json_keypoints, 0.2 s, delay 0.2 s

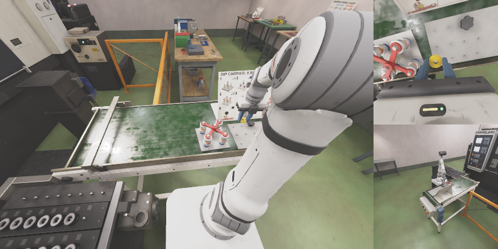R 415 -190 143, 0 -1 -100, -10 -99 1, 31. Base. Head -6 48. Camera 2 142 597, 66 -7 -74, -10 -100 0
{"arm": {"points": [415.4, -188.9, 263.1, 417.8, -164.9, 142.8, 412.6, -215.3, 143.3]}, "base": [0.0, 0.0, 0.000], "head": [-0.099, 0.839]}

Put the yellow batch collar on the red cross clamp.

{"arm": {"points": [412.2, -91.9, 283.2, 412.8, -82.2, 163.1, 410.8, -102.1, 163.2]}}
